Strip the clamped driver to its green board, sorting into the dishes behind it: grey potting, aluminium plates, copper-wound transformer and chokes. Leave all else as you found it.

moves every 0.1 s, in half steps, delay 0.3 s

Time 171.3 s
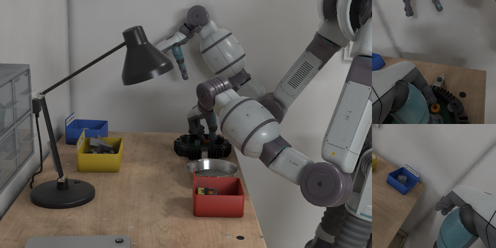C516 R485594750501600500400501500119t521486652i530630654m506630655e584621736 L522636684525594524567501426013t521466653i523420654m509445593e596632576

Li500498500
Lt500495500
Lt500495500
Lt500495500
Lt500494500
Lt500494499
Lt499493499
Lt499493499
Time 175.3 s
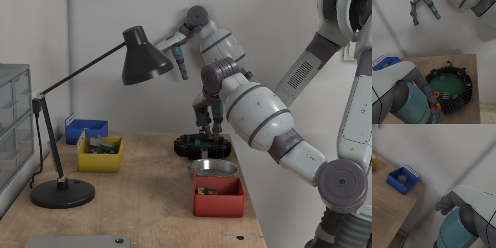C516 R485594750501600500400501500119t521486652i530630654m506630655e584621736 L524619643518597513555501417004t525457653i523420654m509445579e598621544

L506500395494512508500e546452428
L505500393494512508500e550452433
L505502393494512508500e552452439
L506500395494512508500e552454445
L506500395494512508500e552456452
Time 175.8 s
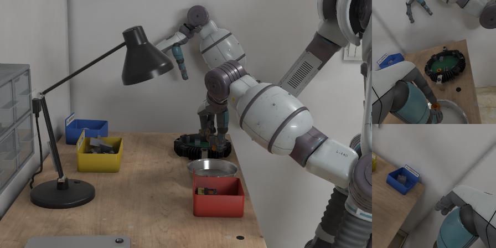C516 R485594750501600500400501500119t521486652i530630654m506630655e584621736 L525619611510599506544501410004t524457653i523420654m509445579e613607520

L506502395494512508500e552458458
L505502393496510508500e552464466
L507506399496508506500e546470475
L505512418e535482485
L503510444498502501500t500490497
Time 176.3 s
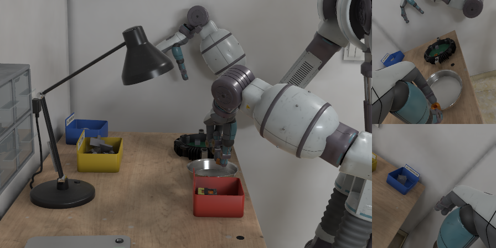C516 R485594750501600500400501500119t521486652i530630654m506630655e584621736 L527619582502600502533501406004t524457653i523420654m509445579e628595508

L502508472
L499504492t500492498i501509498
Lt500495499i501505499
Lt500497499i500504499m500500501
L500504500t500496499m500500502
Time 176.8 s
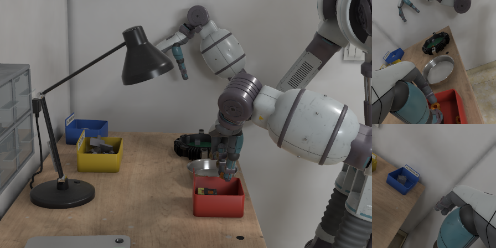C516 R485594750501600500400501500119t521486652i530630654m506630655e584622736 L528621566500600501530501405004t523457653i523420654m509445579e634593506

L499520498
L499542498m500500502
L499562498
L499572498498500501500
L502562499i501505499
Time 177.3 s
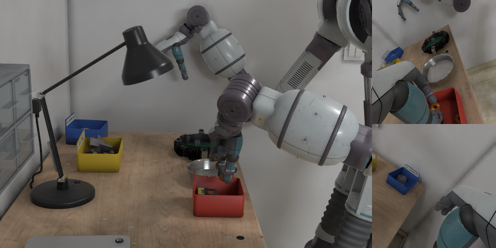C516 R485594750501600500400501500119t521486652i530630654m506630655e584622736 L527624566500600500530500405005t523458654i523420655m509445580e635594507

L500540500i500504499
L501520502t500498500i500501500
L501508502t500501500i500499500
L502504499
Lt501502500i500499500
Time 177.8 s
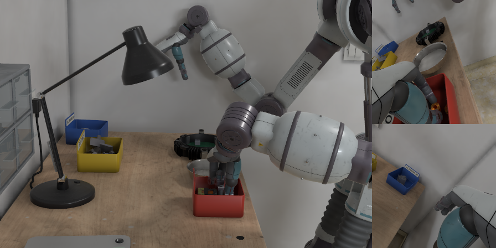C516 R485594750501600500400501500119t521486652i530630654m506630655e584621736 L527638566500600500530500405005t522458653i523420655m509445581e637597509

Li500499500
Lt501505500i500497500
Lt501505500i500496500
Lt501506500
L500498500i499496500
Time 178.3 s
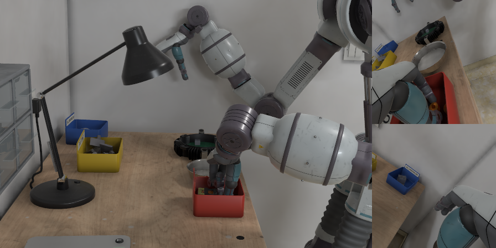C516 R485594750501600500400501500119t521486652i530630654m506630655e584622736 L527639566500600500530500405007t522458653i523418655m509445581e637597509

L500478500t500504501i499496500
L499450503t498504500i499499500m499501512
L498422507t498502500i500503501e483484487
L498412520t498500500
L492430553501494502500i501504500
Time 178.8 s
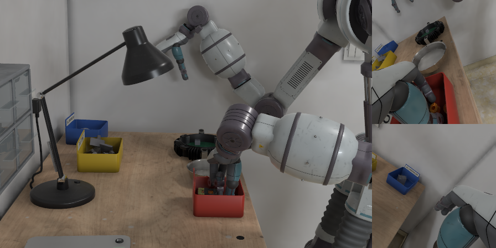C516 R485594750501600500400501500119t521486652i530630654m506630655e584622736 L528637566500600500530499405014t523464653i522414654m509445581e637597509

L489462590502488506500t500495499i500504499m500499500
L486486607501486508500t500499500i500502500
L488494611499484511500i500501500e466544538
L488498611499482511500t500502500e465554549
L488500611499482511500m500500501e462558558
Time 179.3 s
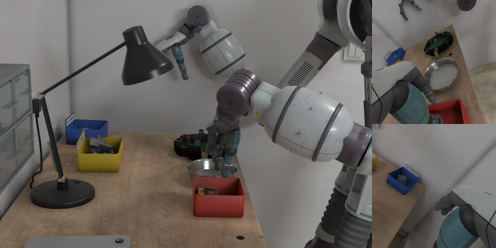C516 R485594750501600501400501500119t521486652i530630654m506630655e584621736 L526619579498600499536500407012t521464653i523418655m508445593e628597509

L486498612499482511500e456558567
L486500614499482511500e456562577
L486502614497482511500e454564586
L486500614497482511500e453562595
L486500614497482511500e453558603
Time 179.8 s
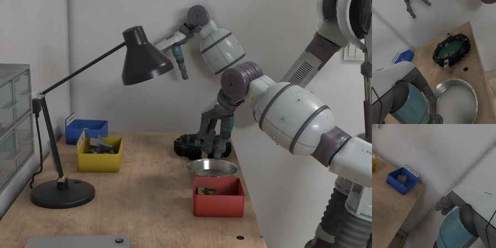C516 R485594750501600501400501500119t521486652i530630654m506630655e584621736 L522619609489599496551502414013t521465653i523419655m508445593e617612525

L488500613497482509500e456554611
L488502611497482509500e457548615
L488504611495484510500e462542615
L487512609495484510500
L487520603496486508500
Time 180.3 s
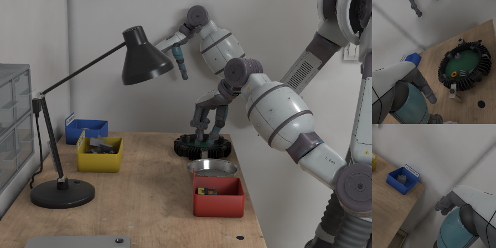C516 R485594750501600501400501500119t521486652i530630654m506630655e584621736 L518619636482598491563504423013t521465653i523419655m508445593e606624547

L492534574497492505500
L496538541
L500528515501500502500
hold
L500502500
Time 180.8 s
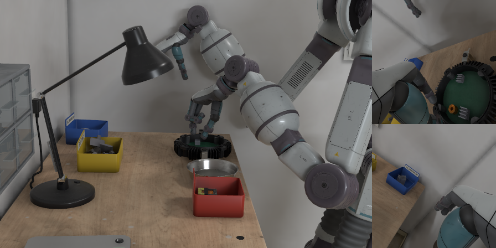C516 R485595750501600500400501500119t521486652i530630654m506630655e584621737 L514624663477596484573506432013t521465653i523419655m508445593e600633575

hold
hold
hold
L504510499
L506520498
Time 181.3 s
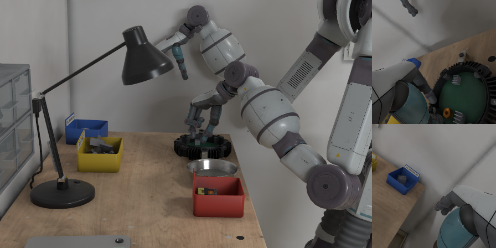C516 R485594750501600500400501500119t521486652i530630654m506630655e584621736 L514627664477596484573506432013t521465653i523419655m508445593e601633575

L504530499
L502532499
L500530500
L500526500
L500520500
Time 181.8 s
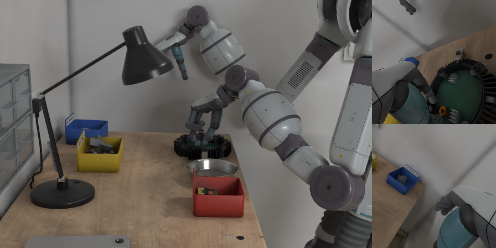C516 R485594750501600500400501500119t521486652i530630654m506630655e584621736 L515631664477596484573506432013t521465653i523419655m508445593e604634573

L498514501
L498512501t501503501i500501500
Li500505500
hold
Li500505500
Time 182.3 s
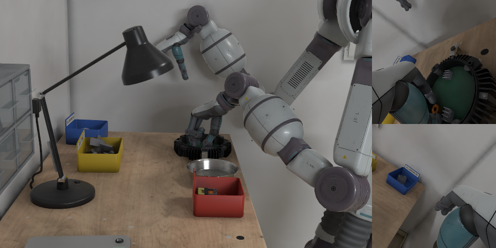C516 R485594750501600500400501500119t521486652i530630654m506630655e584621736 L515635664477596484573506432010t520463652i523419655m508445593e605634573

Li500505500
Li500503500
Lt503488497i502512496m500501498
Lt505475492i505524490m500501496
L499508496t506465487i506533484
L499504498m500500496
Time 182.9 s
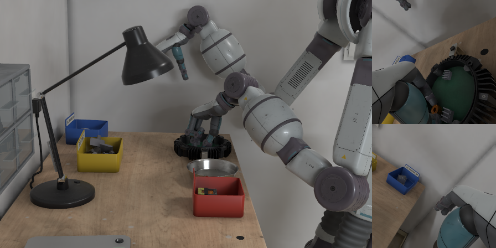C516 R485595750501600500400501500119t521486652i530630654m506630655e584622736 L515636665477596483573506432008t519463653i524424655m508445593e605634573

L499500498m500500496
L499496498m500500496
L499494498m500500496
L499492498
L500490500t506467487m501500496
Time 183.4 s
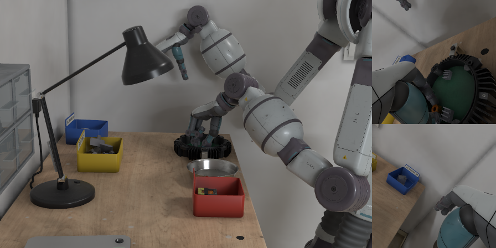C516 R485594750501600500400501500119t521486652i530630654m506630655e584622736 L515636664477596484573506432004t520461652i526426655m508446587e606634573

L500492500t509470489i503529487
L500492500t510473490i502526489m500500496
L500490500t510480494i501519493m500500496
L502490499t509486496i501513496m500499497
L502494499
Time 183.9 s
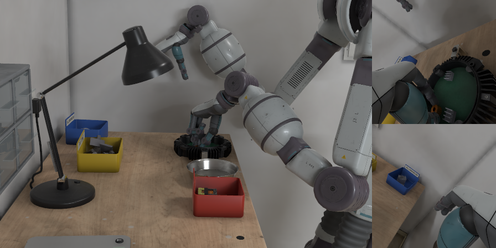C516 R485594750501600500400501500119t521486652i530630654m506630655e584621736 L515634664477596484573507432003t516460652i526427654m509446582e605634573

Lt505485496m500498499
hold
hold
L499476498t502488497i502511496m500500501
L499452492t501490497i501509497
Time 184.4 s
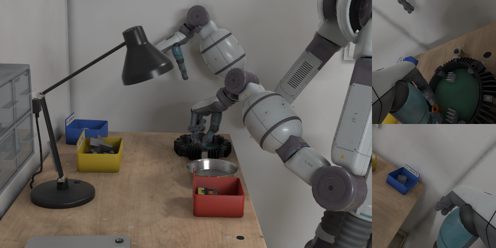C516 R485594750501600500400501500119t521486652i530630654m506630655e584621736 L515632664477596484573507432006t522462653i524425655m509444578e604634573

L504442461501502497500t501491498
L510450425503506495500t502493498i501507498
L512466400504510492500
L515484390505510490500t502492498
L514494388505510490500t501490498i501508498
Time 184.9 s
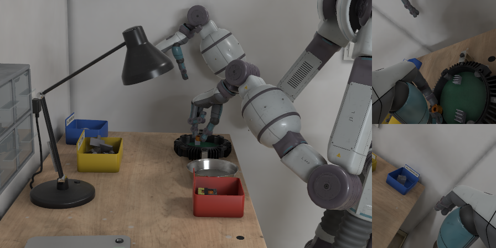C516 R485594750501600500400501500119t521486652i530630654m506630655e584621736 L515624661477596485573506431007t521462653i524425654m509444578e600633572

L514498388505510490500i501509498
L512500389505510490500t502489497i502510497
L512502389503510491500t502488497i502512496e555450403
L512500389503510491500t502489497e555446411
L512500389503510491500i501511497e555442415
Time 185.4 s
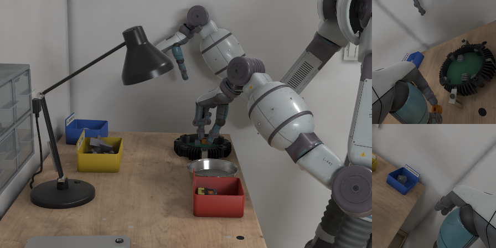C516 R485594750501600500400501500119t521486652i530630654m506630655e584621736 L519619633483598491566505425007t521462653i524425655m509444579e608624545

L512502389503510491500i501510497e555440421
L515502390503510489500e553442430
L513500391503512489500e547444438
L513500391503512491500e545450452
L513504391501510491500e542456461
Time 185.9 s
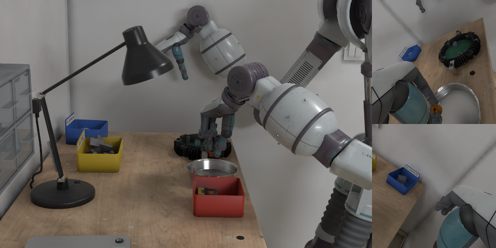C516 R485594750501600500400501500119t521486652i530630654m506630655e584621736 L523619604490599496558503419007t520462653i524425655m509444579e624609521

L512504395501508491500e536462469
L511510417e530474482
L508514441499502496500e523488493
L505510471
L501504491t501493498i501507498
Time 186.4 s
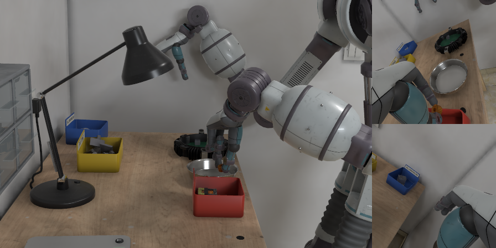C516 R485594750501600500400501500119t521486652i530630654m506630655e584621736 L527619572499600501550501413007t520462653i524425655m509444579e638595508

Lt501494499i501506499
Lt501496499i501504499m500500501
L500504500m500501502
L499518503
L499534503m500501502
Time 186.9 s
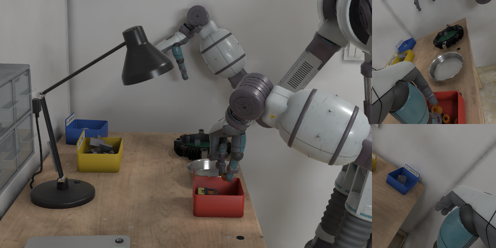C516 R485594750501600500400501500119t521486652i530630654m506630655e584621736 L528621567500600500549500413007t520462653i524425655m509444579e640595508

L498550501
L500558500
L502548499
L500530500t501496499i500504499
L501516502t500499500i500501500
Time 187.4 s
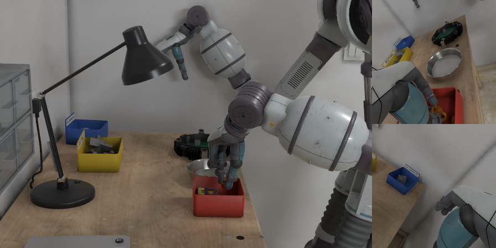C516 R485594750501600500400501500119t521486652i530630654m506630655e584621736 L528628567500600500549500413007t520463653i524425655m509445581e641597509

Lt500501500i500499500
L500504500
Lt500501500i500499500
Lt500501500i500499500
Lt500503500i500497500
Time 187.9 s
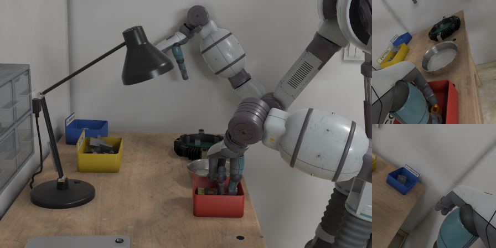C516 R485594750501600500400501500119t521486652i530630654m506630655e584621736 L528635567500600500549500413008t520463653i524424655m509445581e643599511

L500496500t500502500i500498500
L500478500i499496500m500500503
L499456503t501499500i499498500m500500507
L499434515500498500500t501498500m500500508
L496428535499496498500e468494491
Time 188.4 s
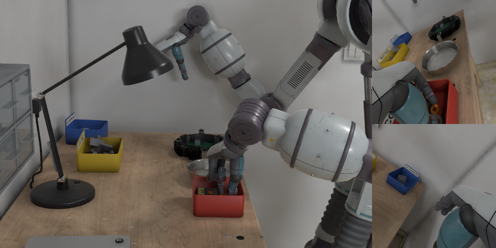C516 R485594750501600500400501500119t521486652i530630654m506630655e584621736 L528635567500600500549500413012t520466653i524421655m509445581e643599511

L491446564501488497500t501499500m499501504e461508504
L490472592503478497500m499500503e460524519
L489490602503472497500e460540534
L489496604504468499500m500499502e460550546
L489498604504466499500e460558557
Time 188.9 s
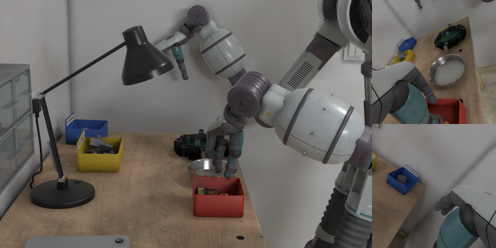C516 R485594750501600501400501500119t521486652i530630654m506630655e584621736 L527620577501600500555499417011t521464653i523419655m509446590e634598510

L489500604504466499500m500500501e458564570
L488500605504468501500e457566581
L490500606504468501500e458566591
L490500606504466499500e458566598
L489500604504466499500e459562608
